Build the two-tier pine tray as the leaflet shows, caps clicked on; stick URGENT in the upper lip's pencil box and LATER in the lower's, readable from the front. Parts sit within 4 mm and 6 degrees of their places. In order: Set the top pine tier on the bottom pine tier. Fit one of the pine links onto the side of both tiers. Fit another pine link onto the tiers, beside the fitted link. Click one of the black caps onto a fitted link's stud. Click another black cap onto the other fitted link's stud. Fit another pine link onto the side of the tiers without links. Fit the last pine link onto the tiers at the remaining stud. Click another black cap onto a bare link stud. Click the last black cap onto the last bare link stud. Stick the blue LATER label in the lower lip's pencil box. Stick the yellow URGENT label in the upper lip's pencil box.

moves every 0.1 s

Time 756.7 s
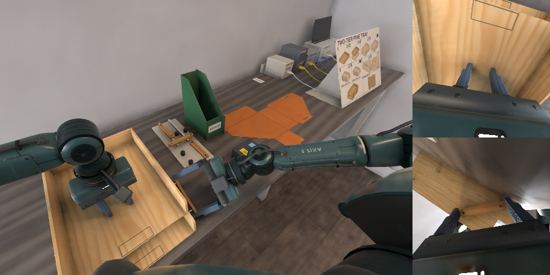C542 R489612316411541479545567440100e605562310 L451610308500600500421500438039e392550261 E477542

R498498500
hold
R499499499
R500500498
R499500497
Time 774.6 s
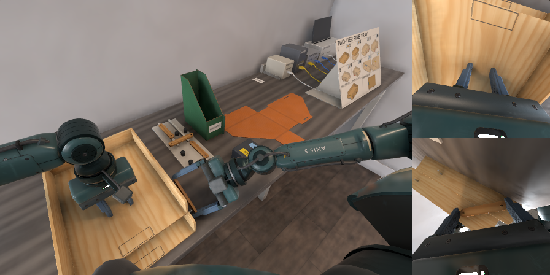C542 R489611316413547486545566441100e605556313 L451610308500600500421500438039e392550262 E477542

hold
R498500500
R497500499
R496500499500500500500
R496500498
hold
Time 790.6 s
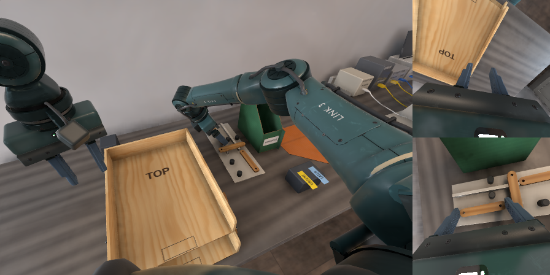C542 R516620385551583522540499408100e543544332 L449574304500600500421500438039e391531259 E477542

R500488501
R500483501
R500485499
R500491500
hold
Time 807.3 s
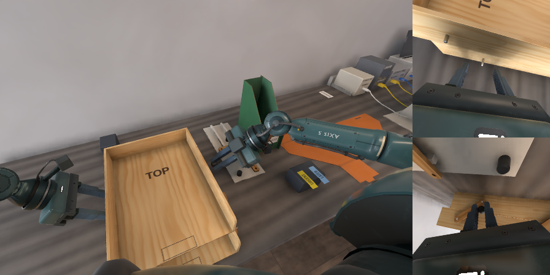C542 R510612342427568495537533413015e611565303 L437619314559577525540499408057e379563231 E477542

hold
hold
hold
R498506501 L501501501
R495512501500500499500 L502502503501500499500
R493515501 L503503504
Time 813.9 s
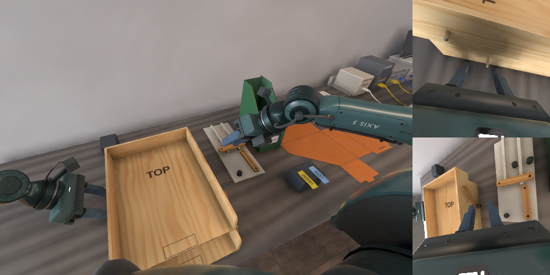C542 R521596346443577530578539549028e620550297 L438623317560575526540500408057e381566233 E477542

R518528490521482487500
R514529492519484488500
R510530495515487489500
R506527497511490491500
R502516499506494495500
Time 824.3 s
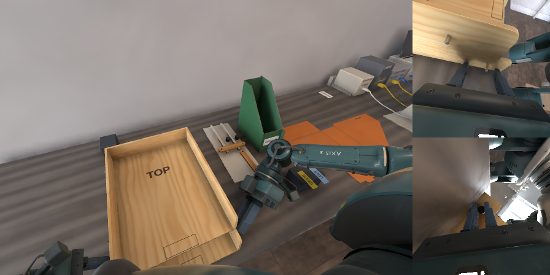C542 R523619297447550432531436430015e613565300 L460623275568567530541500409057e376563204 E477542

R500500500500500500507
hold
hold
R501500501
R504500502
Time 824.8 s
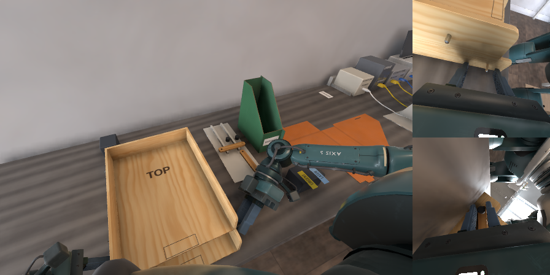C542 R523619297447550431531436430022e613565300 L460623275568567530541500409057e376563204 E477542

R508499504
R510499505
R509500505
R505500503
hold
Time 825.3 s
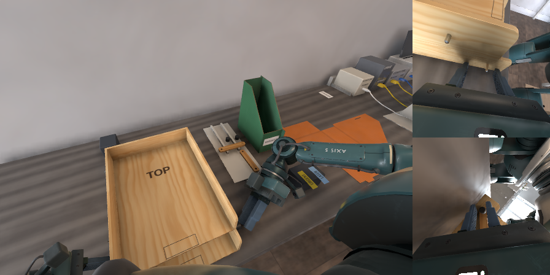C542 R527618299447549431531436430022e615563299 L460623275568567530541500409057e376563204 E477542

hold
R500500500500500500478
hold
hold
hold
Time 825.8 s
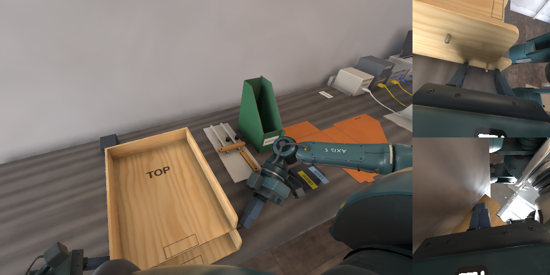C542 R527618299447549431531436430000e615563299 L460623275568567530541500409057e376563204 E477542

hold
R499500500
R498500499
R497500498 L501501500
R497500498
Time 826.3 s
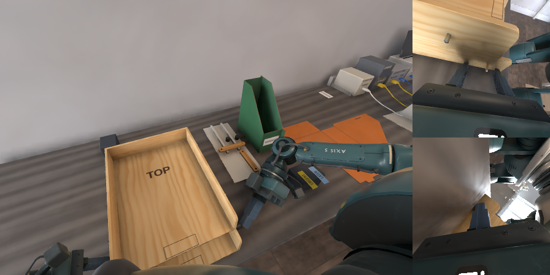C542 R527618299447550432531436430000e615563299 L460623274568567530541500409057e376563204 E477542

R497500499 L501500501
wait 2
R497500498
L502500501
R494500496 L505501502
R492501495 L508502503
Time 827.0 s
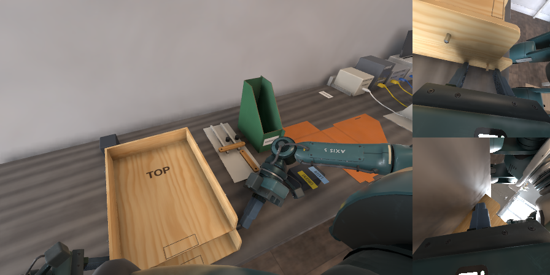C542 R527619299447550432530436429000e615563299 L460624275567568530540500409057e376563205 E477542

R489501493 L511502504
R486501492 L514503505
R485500491 L515503505
R485499491
L515503504501500497500
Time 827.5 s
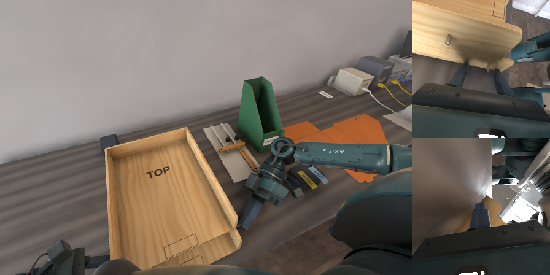C542 R527620299448552432529436429000e614564300 L460624275566569530541500409057e376563205 E477542

hold
hold
R490499494 L510502503
R494499497 L505501502
R499500499 L501500500
R502500501 L498500499
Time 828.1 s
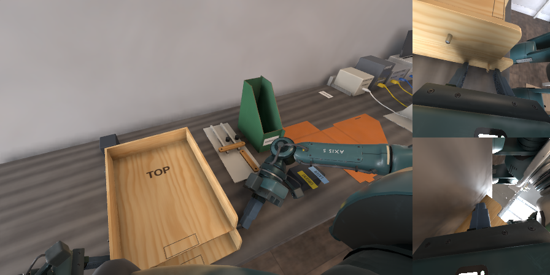C542 R527619299447550432530436429000e614564300 L460623275567567530541500409057e376563205 E477542

R503500501 L497500499
hold
hold
hold
R503499502 L492496497
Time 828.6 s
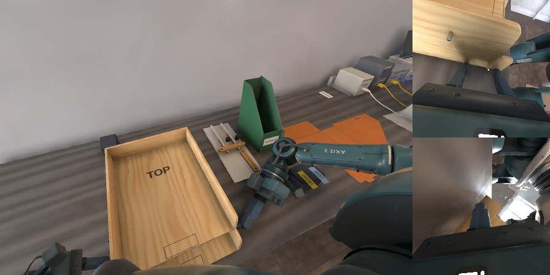C542 R528619300447549431531436430000e615564299 L459623275568567530541500409057e376563204 E477542

R506498504 L484490493
R507498505 L478483491500501500500
R507495506 L474477493500504501500
R509483510 L472469500499510503500
R508468512 L473463508499516504500
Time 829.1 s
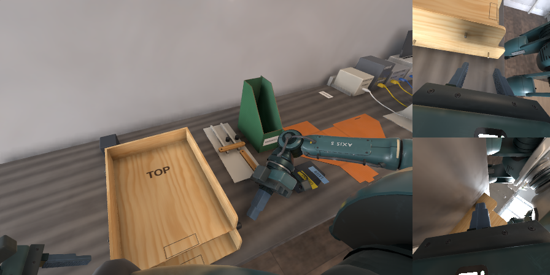C542 R532614304447550432531436430000e616561299 L445610272569569523531500405057e375553195 E477542

R497452505500498500500 L477461514500520504500
R484441495 L480461518500523504500e496499534
R475438486499498500500 L481462519499524504500
R471440482499497500500 L482462519499524503500
R471439481499497501500 L481462519499523501500
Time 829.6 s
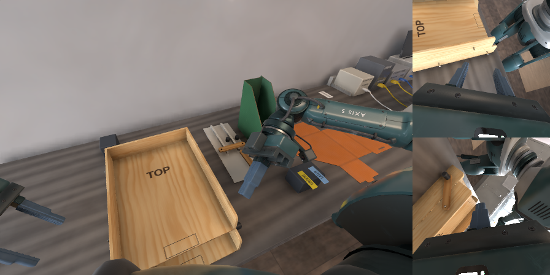C542 R523585300450550430533436431000e616555301 L435591281568573495493501400057e373552213 E477542

R475439483499497501500 L480461520498522501500
R493445495499497500500 L481462520498519500500
R510457509499498500500 L483465519499515500500
R509493521499499501500 L490479511500508500500
R501525526
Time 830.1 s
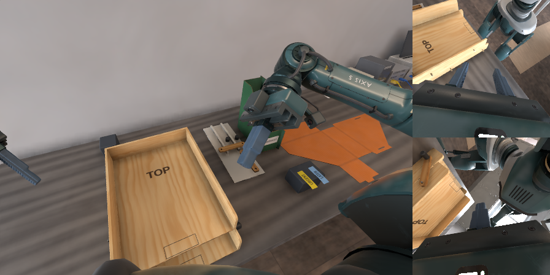C542 R520565301453550427536436433000e611554307 L426572291563573473462499407057e376548234 E477542

R497526518500499500500 L499501500
hold
hold
hold
hold
hold
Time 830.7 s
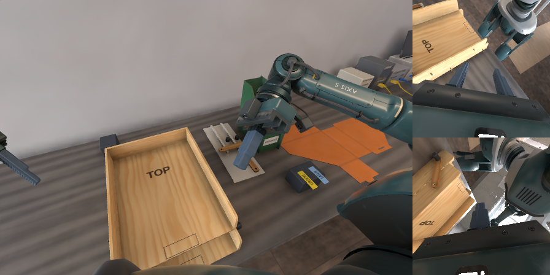C542 R519569304453550427537436433000e609557308 L426572291563573474463499407057e376548233 E477542

B499498496
B496493484
B491485468
B487478453
B483473442
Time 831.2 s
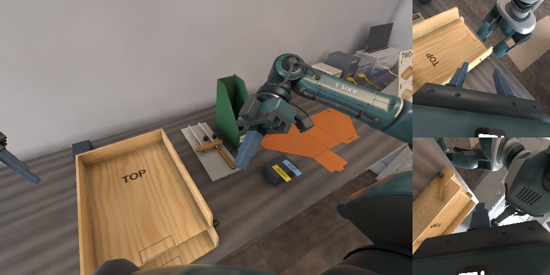C542 R520569304453550427537436433000e606557311 L426572291564573474463499407057e374548230 E477542

B481471435
B481470432
B482471435
B484474443
B487480454
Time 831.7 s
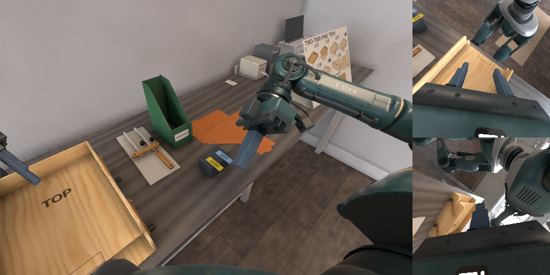C542 R519569304453550427537436433000e606557310 L426572291563573473463499407057e374548231 E477542

B491486468
B496493484
B500496491
B503494483
B506488466
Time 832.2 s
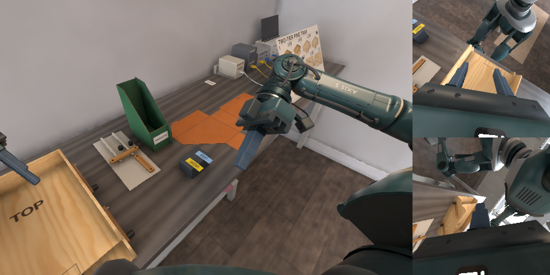C542 R520569304453550427536436432000e608557309 L426572291564573474463499407057e376548231 E477542

R502501501 B508482451
B509477440
B509475434
B509475433
B509476437
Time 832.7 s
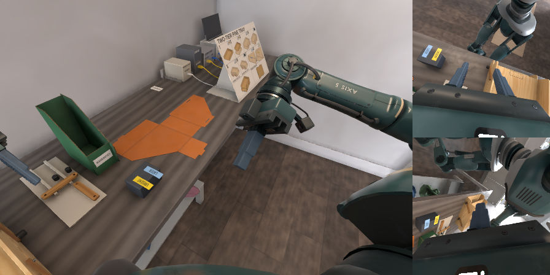C542 R520570304453550427537436433000e609557308 L426572291563573474463499407057e376548233 E477542

B508479445
B506484457
L499500499500500500500 B504490471
L499500499 B502496488
hold
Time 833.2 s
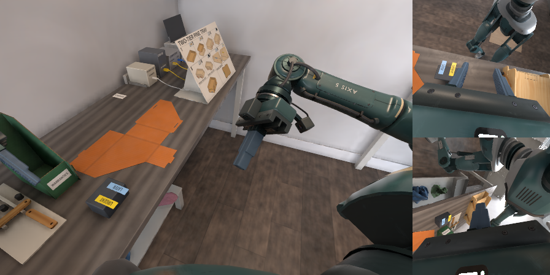C542 R519570304453550427537436433000e609557308 L426572291563573473462498407057e376548233 E477542

hold
hold
hold
L506515494
L509532487500500500504
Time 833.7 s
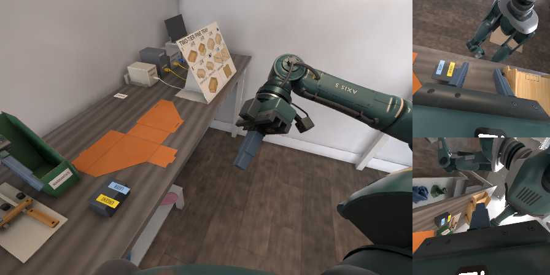C542 R520570304453550427537436433000e609557308 L427575290563573473463499407057e376549232 E477542

L495546483
L478554482500500500505
L466556483
L459552490500500500504
L454538508
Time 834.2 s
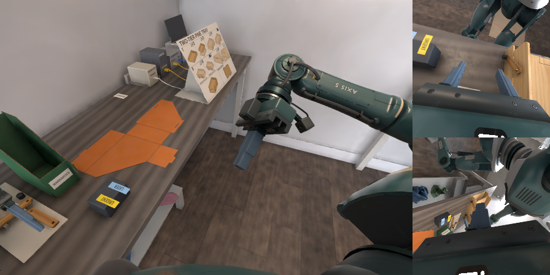C542 R520569304453550427537436433000e609557308 L415603281564572473463499407069e375558221 E477542

L454522526
L462507541e512500545
L471499547501500501500
L483507537
L492519521
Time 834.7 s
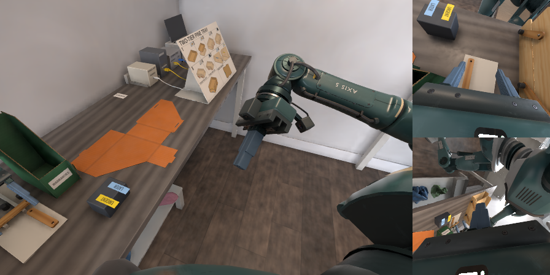C542 R520569304453550427537436433000e609557308 L396611300564572473463499407069e382559242 E477542

L497516509
hold
hold
L500499501
hold
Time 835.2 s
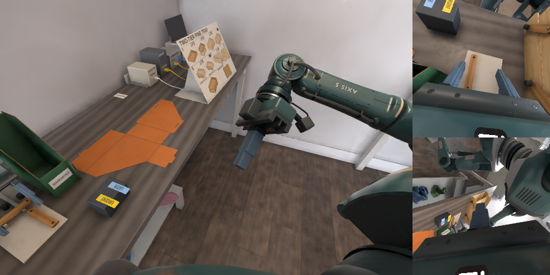C542 R520569304453550427537436433000e609557308 L395614301563573474463499407069e384561246 E477542

L500501501
L499507502
L498513502
L498514501
L500512501
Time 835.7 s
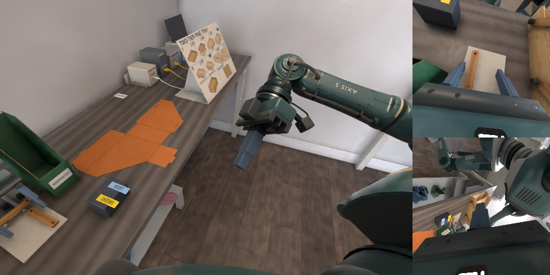C542 R520569304453550427537436433000e609557308 L395619302563573474463499407069e386562248 E477542

L500511500
L500510500
L500506500
L500502501
hold
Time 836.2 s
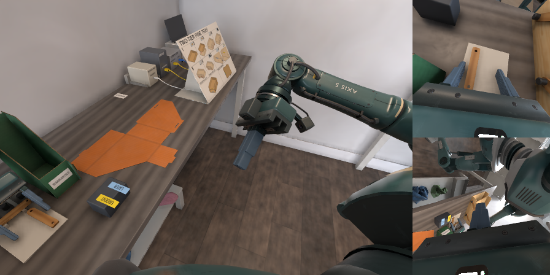C542 R520569304453550427537436433000e609557308 L395622302563573474463499407069e387564249 E477542

L500501500500500500460
L500501500500500500460
L500500500500500500460
L500500500500500500460
L500500500500500500460
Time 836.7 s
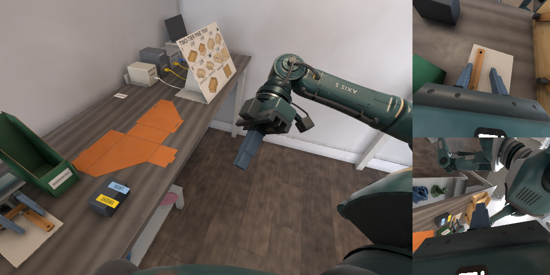C542 R520569304453550427537436433000e609557308 L395622302564573474463499407040e387564249 E477542

L500500500500500500460
hold
hold
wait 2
L500499500
L500491500
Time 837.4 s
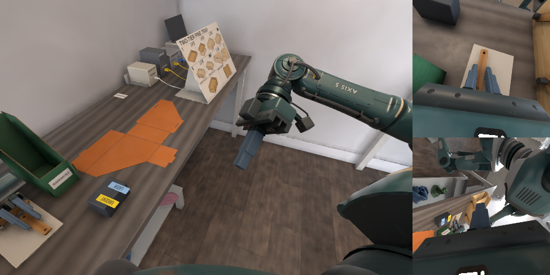C542 R520569304453550427537436433000e609557308 L395622302564573474463499407018e387564249 E477542

L500481500
L500473500
L499468499
L500464499e492483494
L500463500
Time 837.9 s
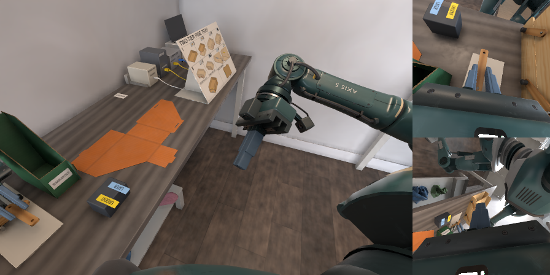C542 R520569304453550427537436433000e609557308 L395607302563573474463499407018e384558246 E477542

L500476500
hold
hold
hold
L507487493
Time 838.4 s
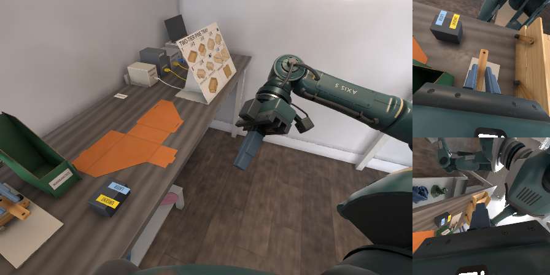C542 R520570304453550427537436433000e609557308 L395601302564573474463499407018e383556245 E477542

L514476484
L526485471
L537498461
L543487464e488496462
L545466472e492489476
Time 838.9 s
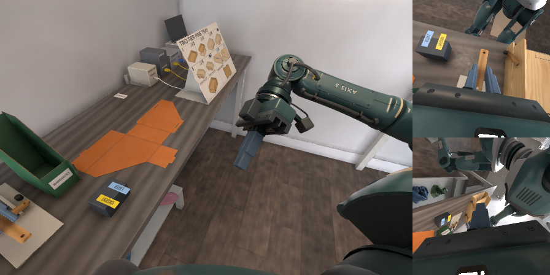C542 R520570304453550427537436433000e610557308 L411593287563573474463500407018e376554226 E477542

L538452479e495485487
L525449481e496483490
L496469479
L470494478499500499500
L472504485
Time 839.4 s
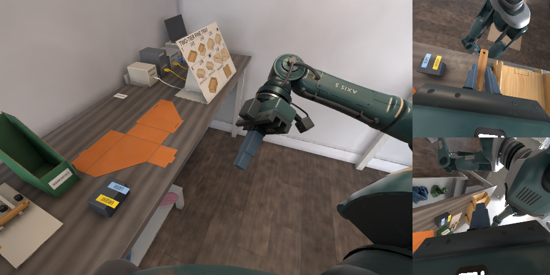C542 R519569304453550427537436433000e609557308 L417575277563573474463500407018e373548216 E477542

L489503494
hold
hold
hold
B500500505
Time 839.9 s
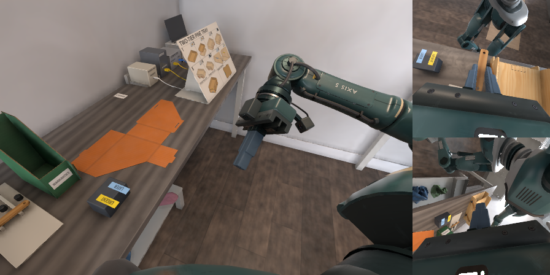C542 R520569304453550427537436433000e609557308 L413576274564573474463499407018e373548214 E477542

B501501515
B502501527
B503502538
B504502547
B505502556
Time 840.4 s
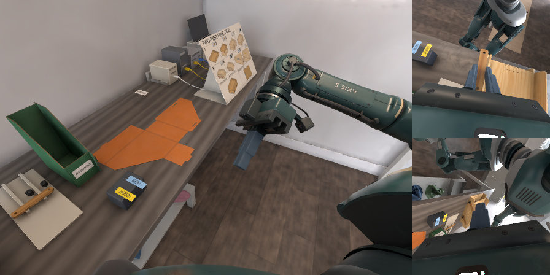C542 R519569304453550427537436433000e607557311 L413576274564573474463499407018e373548212 E477542

B506503563
B506503569
B506503573
B506503575
B506504577
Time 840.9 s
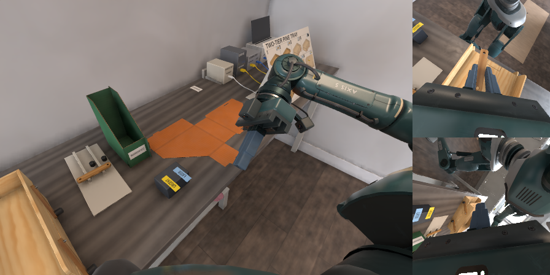C542 R520569304453550427537436433000e609557308 L413576274564573474463499407018e373548214 E477542

B506504576
B506503573
B506502568
B505502562
B504503555
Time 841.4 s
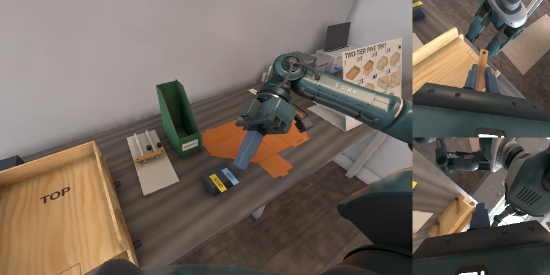C542 R520569304453550427537436433000e609557308 L413576274564573474463499407018e373548214 E477542

B504502547
B503501536
B502501526
B501501514
hold
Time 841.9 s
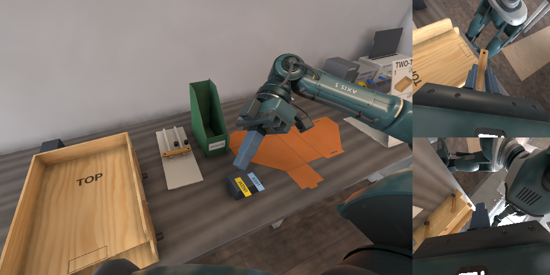C542 R520569304453550427537436433000e609557308 L413576274564573474463499407018e373548214 E477542

hold
R487505510504499500500 L496511490502503498500 B500500500
R472511520509497500510 L491523479506506496500
R460513523513495499507 L493526476514513490500
R455514521517493499512 L499521478521521486500
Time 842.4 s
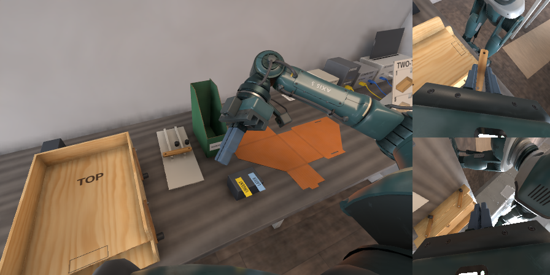C542 R509573311456558431539444427004e598561317 L410584267566570475453512412018e373549206 E477542

R452513515520492499500 L501519481526524484500
R451511509521491498515 L498518485527524483500
R452509502522490497500 L493517491528523484500
R452507497522489497508 L489516499530523484500
R453507494521488497500 L486514505531522484500
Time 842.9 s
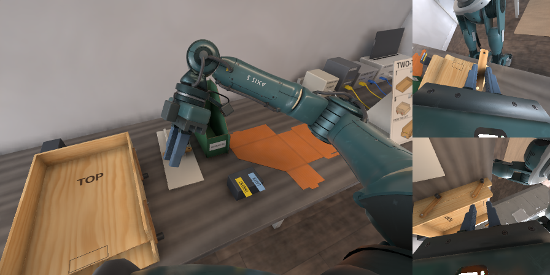C542 R483579315470583452553472420027e568560329 L408593260576561477435565460018e374551199 E477542

R454508493521488496507 L485511510531521484500
R456510492520487495500 L485509513531521485500
R457514491519487494505 L486509514532520485500
R458521491519487493500 L493513514531518486500e502512516
R462527491517488493500 L501516511530516487500
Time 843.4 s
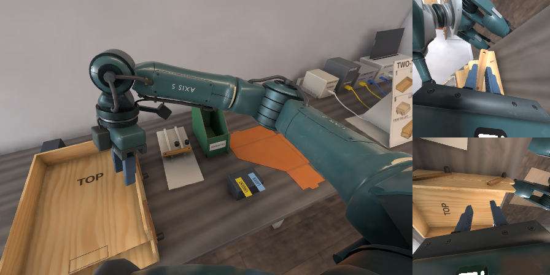C542 R461585311487597478569493428040e536552330 L401599266583551480453585522018e375558207 E477542

R469532491514489494500 L511516506527513489500
R476535493511491495500 L518513500522510491500
R485533496508493496500 L513507499513506495500
R493528498505496497500
R497520499503498499500
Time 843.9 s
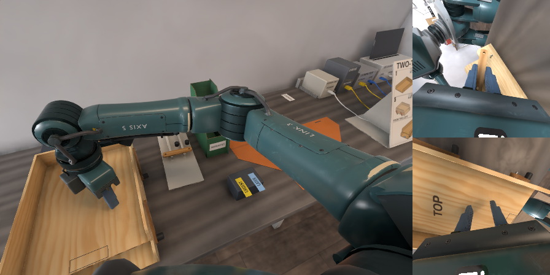C542 R447604307500600499580499440040e520554323 L406605268587545482474575560018e376563207 E477542

R499513500
R501510500
R501509500
R500508500
R500508500
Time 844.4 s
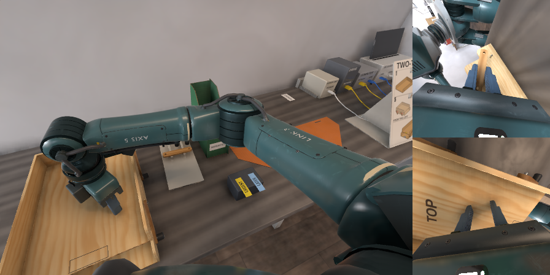C542 R447610307500600500580500441040e520557323 L406605268587545482473575560018e375563207 E477542

R500505500
hold
hold
hold
R500506500 L500505503
L500510506
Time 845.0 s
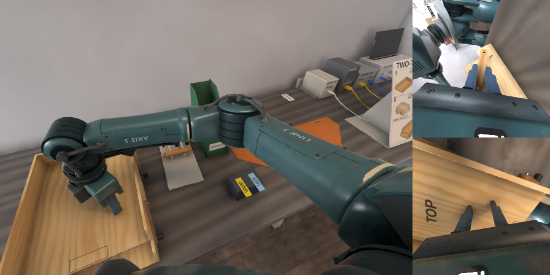C542 R447610308500600500580500441040e520557323 L406606269587545482473575560018e375563208 E477542

L500512508501500499500
L501512508
L503509505
R500507500 L504505502
L503502501
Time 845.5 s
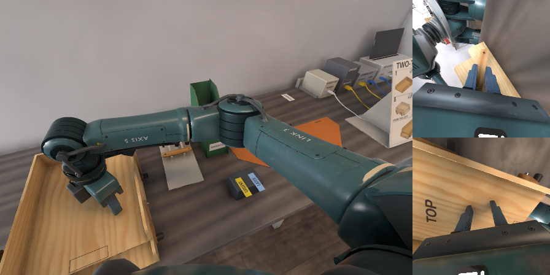C542 R447610308500600500580500441040e520557323 L407611271588545482474575561018e377566211 E477542

hold
hold
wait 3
L498500501
hold
hold
